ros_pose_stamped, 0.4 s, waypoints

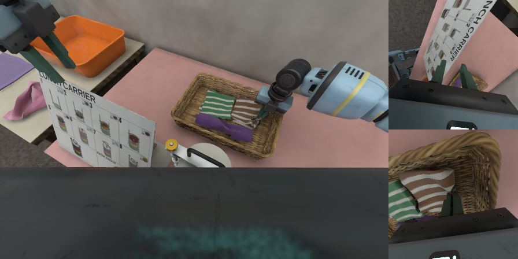R 515 -274 842, 3 6 -100, -44 -90 -6, 3. L 417 276 1142, 0 1 -100, 99 -16 0, 35. Base. Head 0 60. Camera 150 0 1355, 50 0 -87, 0 -100 0
right_pose: {position: {x: 0.5145, y: -0.2739, z: 0.8417}, orientation: {x: -0.974, y: 0.225, z: -0.008, w: 0.031}}
right_gripper: {position: 0.0030}
left_pose: {position: {x: 0.4167, y: 0.2763, z: 1.1416}, orientation: {x: -0.761, y: -0.649, z: -0.005, w: 0.002}}
left_gripper: {position: 0.0346}
base: {forward: 0.0000, left: 0.0000, turn_left: 0.000}
head: {pan: 0.002, tilt: 1.048}

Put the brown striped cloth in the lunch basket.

right_pose: {position: {x: 0.5125, y: -0.2770, z: 0.8391}, orientation: {x: -0.974, y: 0.225, z: -0.008, w: 0.031}}
right_gripper: {position: 0.0180}
left_pose: {position: {x: 0.4167, y: 0.2764, z: 1.1415}, orientation: {x: -0.761, y: -0.649, z: -0.004, w: 0.002}}
base: {forward: 0.0000, left: -0.0001, turn_left: 0.000}
